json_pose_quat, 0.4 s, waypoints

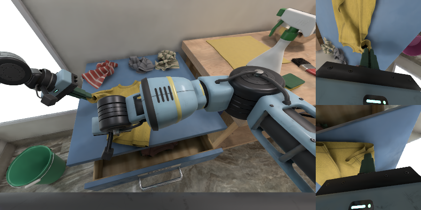R 416 172 144, 24 35 -91, -27 92 28, 0. L 535 281 207, 31 -43 -85, -22 84 -50, 4. Base. Head 0 52. Camera 207 0 569, 62 0 -79, 0 -100 0
{"right": {"position": [0.416, 0.172, 0.144], "rotation": [0.145, -0.115, 0.969, 0.161], "gripper": 0.000}, "left": {"position": [0.535, 0.281, 0.207], "rotation": [0.127, -0.147, 0.950, -0.246], "gripper": 0.004}, "base": [0.000, 0.000, 0.000], "head": [0.000, 0.906]}

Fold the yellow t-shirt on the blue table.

{"right": {"position": [0.416, 0.172, 0.138]}, "left": {"gripper": 0.006}}
